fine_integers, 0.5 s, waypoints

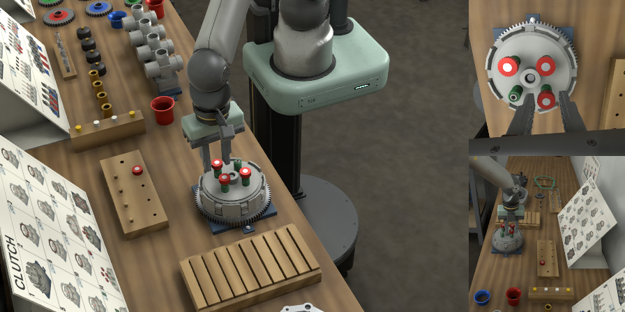R 351 -337 109, 0 0 -100, 8 -100 0, 31. Base. Camera 1284 -608 1024, -69 23 -68, 36 93 -5
35136,-33732,10918,31384,1191,-17,3072,0,0,0

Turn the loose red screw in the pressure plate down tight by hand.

35077,-33715,10853,25571,18226,-19,3072,6,0,-1
